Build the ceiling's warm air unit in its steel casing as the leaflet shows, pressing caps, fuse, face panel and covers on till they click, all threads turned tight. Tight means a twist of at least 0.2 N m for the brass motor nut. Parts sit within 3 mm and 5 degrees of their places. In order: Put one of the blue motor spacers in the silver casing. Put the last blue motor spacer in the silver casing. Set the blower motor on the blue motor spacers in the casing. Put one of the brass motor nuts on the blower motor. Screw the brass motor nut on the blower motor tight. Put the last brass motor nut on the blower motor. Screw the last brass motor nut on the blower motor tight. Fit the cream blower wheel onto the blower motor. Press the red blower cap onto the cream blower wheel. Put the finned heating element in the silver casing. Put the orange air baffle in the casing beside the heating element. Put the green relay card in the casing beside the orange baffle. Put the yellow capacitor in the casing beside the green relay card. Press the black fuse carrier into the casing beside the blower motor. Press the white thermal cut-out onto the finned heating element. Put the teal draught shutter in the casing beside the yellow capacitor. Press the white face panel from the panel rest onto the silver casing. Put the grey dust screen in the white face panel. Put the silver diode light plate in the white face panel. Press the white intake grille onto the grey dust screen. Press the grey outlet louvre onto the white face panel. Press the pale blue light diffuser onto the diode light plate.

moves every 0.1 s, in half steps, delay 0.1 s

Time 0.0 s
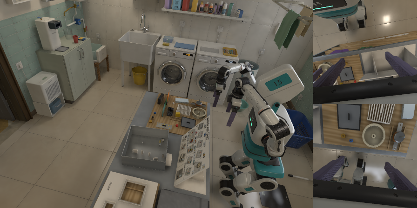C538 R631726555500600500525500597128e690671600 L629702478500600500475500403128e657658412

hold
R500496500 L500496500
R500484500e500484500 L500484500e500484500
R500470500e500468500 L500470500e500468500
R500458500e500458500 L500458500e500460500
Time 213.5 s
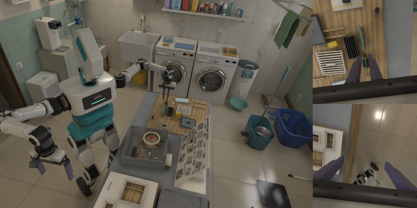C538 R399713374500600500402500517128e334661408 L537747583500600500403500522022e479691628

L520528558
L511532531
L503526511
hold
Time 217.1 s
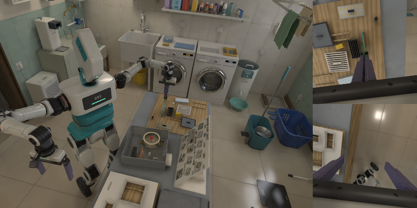C538 R399713374500600500402500517128e334661408 L535733572501600501402500522003e485686625

L477504398497498501500
L477504398499498502500
L477504398500498500500
L477504398500496500500
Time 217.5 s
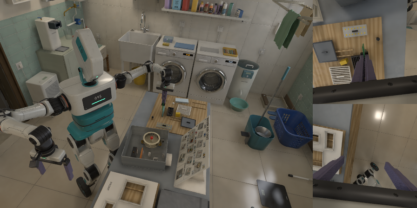C538 R399712374500600499402500517128e334661408 L529733550500600500402500520003e499690614

Re500498500 L475502397e558516420
L475502397498498499500
L477502398498498499500
L477504398497496501500e539502412
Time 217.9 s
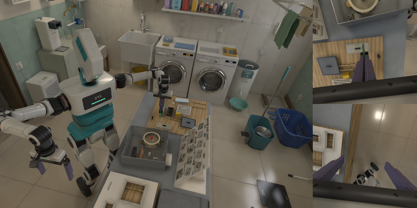C538 R399712374500600499402500517128e334661408 L524734527500600501402500518003e513694595

L477502398e532482413
Re499498502 L477502398498498499500e524466415
L477502398498498499500e517466412
L477502398498496499500e511470406
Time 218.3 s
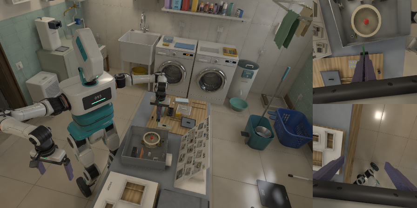C538 R399713374500600499402500517128e334661408 L519735504500600501401500516003e520691575

L477502398e504472410
L477502398498498499500e498480409
L477504398
L477506398497498501500
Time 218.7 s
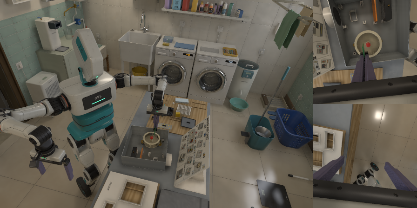C538 R399712374500600499402500517128e334661408 L514735482500600501401500513003e521685554

L477510398
L476516399
L479530406498500499500
L483546416
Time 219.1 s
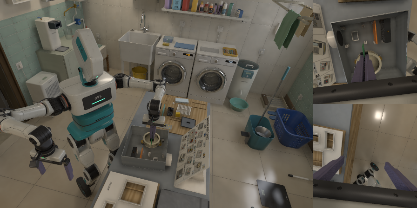C538 R399712374500600499402500517128e334661408 L508737459499600501401499512003e517685532

L488558442498500499500
L493560465
L497552485
L499538497
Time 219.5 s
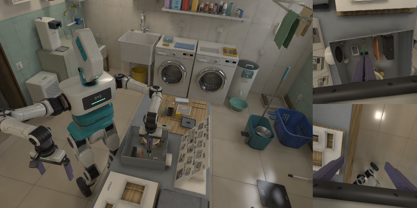C538 R399713374500600499402500517128e334661408 L505749446500600501401500512003e511690520

L500520500
hold
hold
hold
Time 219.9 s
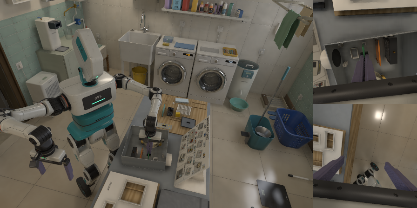C538 R399712374500600500402500517128e334661408 L505754445500600500401500512003e511692520

L500502500
L499506502
L499510502
L499512502
L499512502
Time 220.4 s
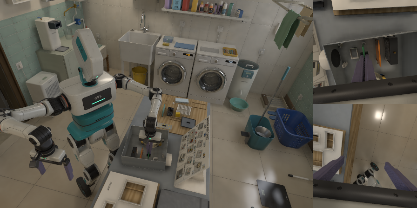C538 R399712374500600500402500517128e334661408 L505756445500600500401500512003e511693520

L500510500
L500510500
L500512500
L500512500
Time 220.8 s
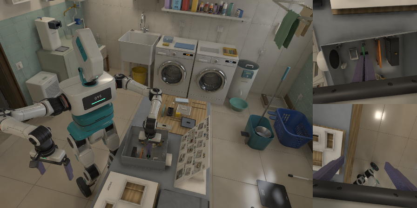C538 R399713374500600500402500517128e334661408 L505758445500600500401500512003e511694520

L500512500
L500510500
L500510500
L500510500
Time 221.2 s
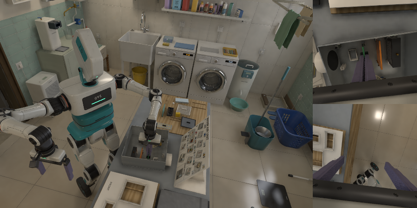C538 R399712374500600500402500517128e334661408 L505761445500600500401500512003e511695520

L500512500
L500512500
L500510500
L500510500
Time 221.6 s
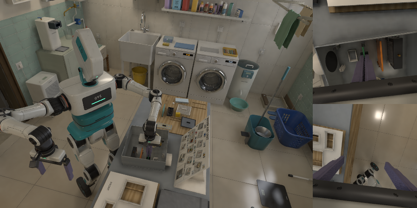C538 R399712374500600500402500517128e334661408 L505763445500600500401500512003e511697520

L500512500
L500510500
hold
L500504500
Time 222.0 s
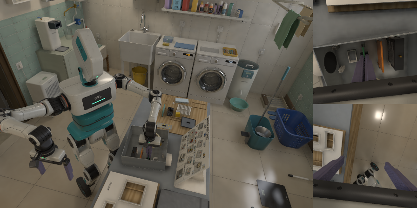C538 R399712374500600499402500517128e334661408 L505765445500600500401500512003e511697520

hold
hold
L500500500500500500500
hold
hold
hold
L500500500500500500537
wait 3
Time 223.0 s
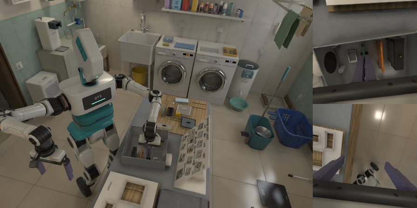C538 R399712374500600500402500517128e334661408 L505765445500600500401500512024e511697520

hold
hold
L500496500
L500482500499500502500
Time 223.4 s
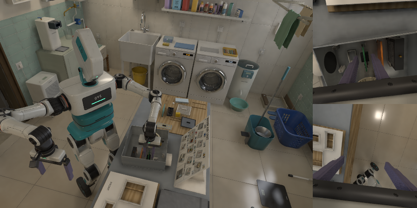C538 R399712374500600500402500517128e334661408 L505765445500600500401500512040e511697520

L503462504
L507444513
L515436528500498500500
L524446549502494501500
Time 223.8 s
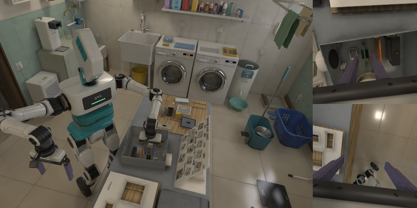C538 R399713374500600500402500517128e334661408 L506757447500600500401500512040e512694522

L535460568502488501500
L542474583500482500500
L546484589500474500500
L547494592502466501500
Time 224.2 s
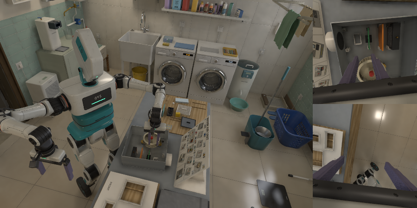C538 R399713374500600500402500517128e334661408 L513748460500600499400500504040e518690535

L547500592502460501500
L547504592502454501500
L547502592502450501500
L547500592502448501500
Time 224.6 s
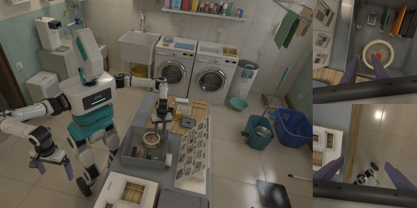C538 R399713374500600500402500517128e334661408 L523747481500600499404500474040e522691556

L546500594502446501500
L546502594503444499500
L547502592503442499500
L547502592502442501500
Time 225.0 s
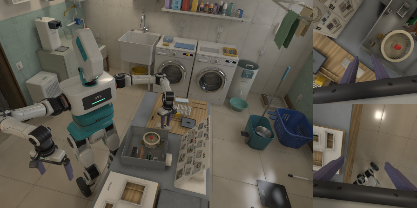C538 R399712374500600500402500517128e334661408 L534747501500600500422500437040e520692575

L548502593502444501500
L548502593502446501500
L547502592501450498500
L547500592501454498500
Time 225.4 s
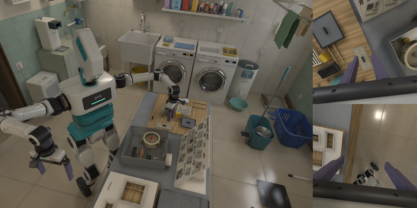C538 R399712374500600500402500517128e334661408 L544748522499600500456499410040e515693590

L547502592501458498500
L547506592502464501500
L548512590502470501500
L545520587501478498500
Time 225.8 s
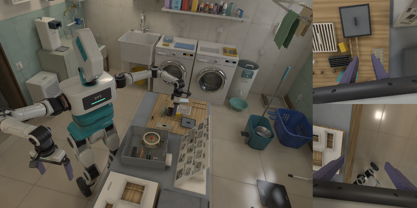C538 R399712374500600500402500517128e334661408 L554748542499600500487500401040e510693601

L539532577501486498500
L528544558
L517550536501498498500
L508544515
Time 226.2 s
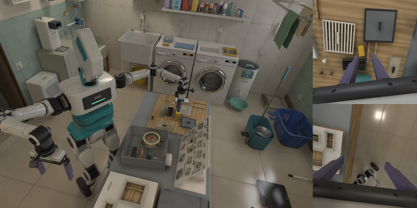C538 R399712374500600500402500517128e334661408 L563757560499600500499500400040e505693607

L503530504
L502514501500500500500
L500504500
hold
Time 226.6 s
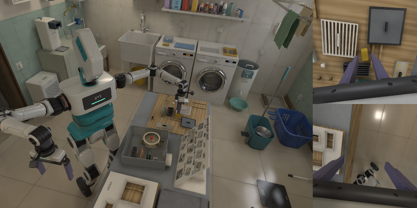C538 R399712374500600500402500517128e334661408 L564762561499600500500500400040e505694607

hold
L502518501500502500500
L503534499501504498500
L503538499501504498500
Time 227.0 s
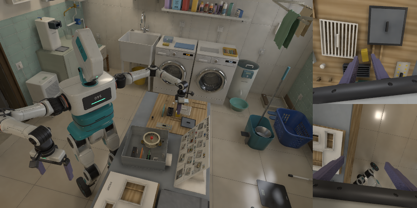C538 R399712374500600500402500517128e334661408 L564765561500600500498500400040e505694607

L501534498500502500500
L500520500
hold
hold
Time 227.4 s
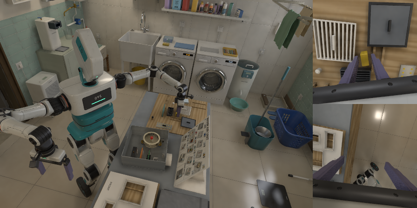C538 R399712374500600500402500517128e334661408 L564770561500600501497501400040e506695607

hold
L500500500500500500460
hold
hold
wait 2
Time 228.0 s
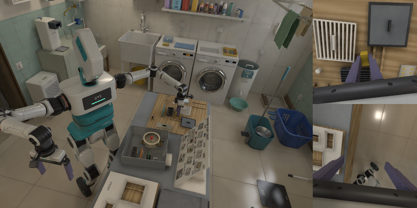C538 R399712374500600500402500517128e334661408 L564770561500600500497500400021e505695607

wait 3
L500496500
L500480500
L501462498
L500438500
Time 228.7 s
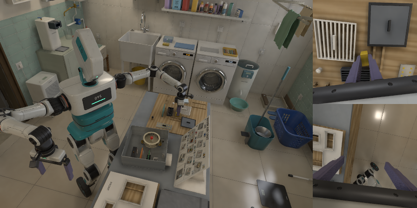C538 R399712374500600500402500517128e334661408 L564767561500600500497500400021e505694607

L499420497500500500500
L494418486
L487426468500502500500
L478440443500508500500e517490475
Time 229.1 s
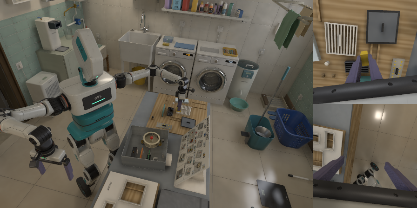C538 R399712374500600500402500517128e334661408 L564753559500600500497500400021e506693607

Re500496500 L469456421500514500500e525488466
L462472408502522501500
L461486403499530502500
L460494400499538502500
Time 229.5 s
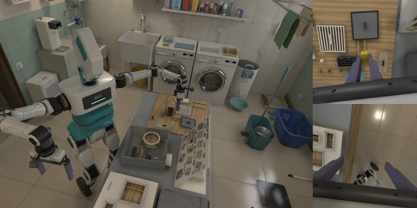C538 R399713374500600500402500517128e334660408 L557743544501600500487501401021e510691600

L460498400499544502500
L459500402500550500500e524492440
L459502402500554500500
L460500400498556499500
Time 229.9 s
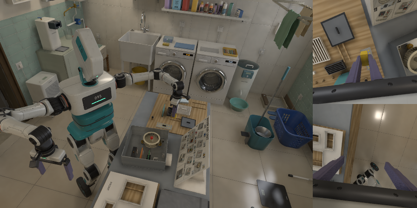C538 R399713374500600499402500517128e334660408 L548742522500600501455501411021e517691587

L460500400497558501500
L462500401499560502500
L462500401499560502500
L460500400498558499500
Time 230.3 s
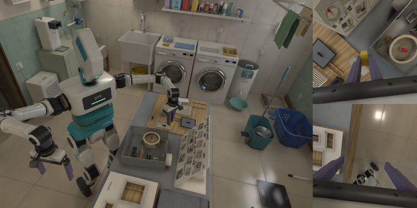C538 R399712374500600499402500517128e334660408 L538742497500600501417500444021e522690566

L459500402498556499500
L459500402498552499500
L462500401500548500500
L462502401500544500500
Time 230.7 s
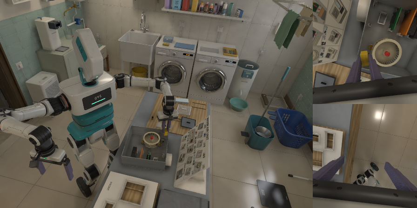C538 R399712374500600499402500517128e334660408 L529742475500600501402500482021e521689545

L460506400498538499500
L461518403498528499500
L463530411498520499500
L472548429498512499500
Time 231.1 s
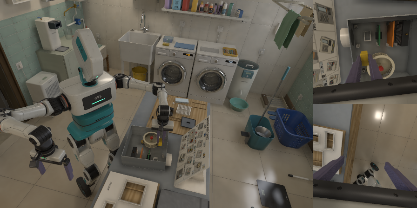C538 R399712374500600499402500517128e334660408 L521745454500600501400500508021e514690525

L480562447
L491570470
L497570489498500499500
L501556498
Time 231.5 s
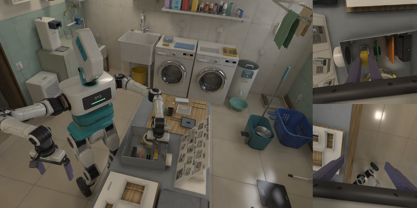C538 R399713374500600499402500517128e334660408 L517758444500600501401500512021e510696518

L502538501
L499520502
hold
hold
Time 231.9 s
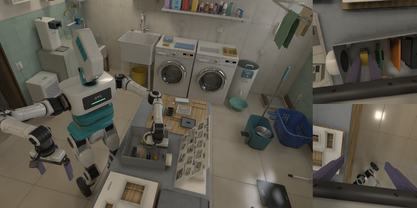C538 R399712374500600500402500517128e334660408 L517766444500600500401500512021e510699519

hold
L500502500
L502506501499500502500
L501510503
L499512502
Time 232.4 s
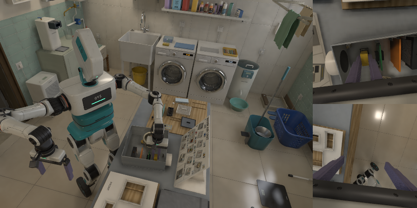C538 R399713374500600500402500517128e334660408 L517767444500600500401500512021e511700519

L500512500
L500512500
L500510500
L500510500
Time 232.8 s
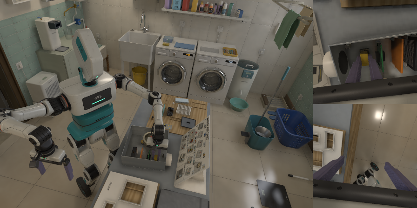C538 R399713374500600500402500517128e334660408 L517769444499600500401500512021e510701519

L500510500
L500512500
L500510500
hold
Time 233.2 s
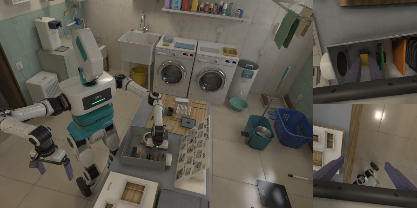C538 R399712374500600500402500517128e334660408 L517771444500600500401500512021e510702519

L500502500
hold
hold
L500502500500500500511
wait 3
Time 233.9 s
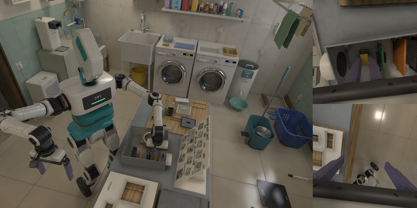C538 R399712374500600500402500517128e334660408 L517771444500600500401500512025e510702519

hold
hold
L500494500
L500478500
L500458500
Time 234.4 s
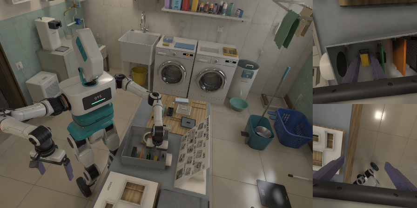C538 R399712374500600500402500517128e334660408 L517771444500600500401500512032e510702519

L499438502
L500426509
L498426526502500501500
L498436546
